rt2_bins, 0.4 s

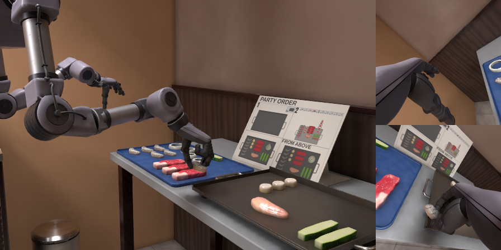R 424 -415 948, 0 0 -100, 90 -44 0, 19, tips 15 29 124, 22 63 126, 5 62 126, -12 42 58, -28 40 52. L 513 237 1088, 39 28 -88, -86 -23 -45, 96, tips 15 12 123, 26 -105 124, 5 -106 125, -16 -106 122, -40 -102 103. Base. Camera -312 -1216 1261, 65 74 -17, 75 -66 0

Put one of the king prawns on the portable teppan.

0 132 88 114 129 128 174 244 128 128 128 128 128 128 128 128 128 128 129 127 128 128 128 128 128 128 128 128 128 0 128 128 128 128 128 128 128 128 128 128 128 128 128 128 128 128 128 128
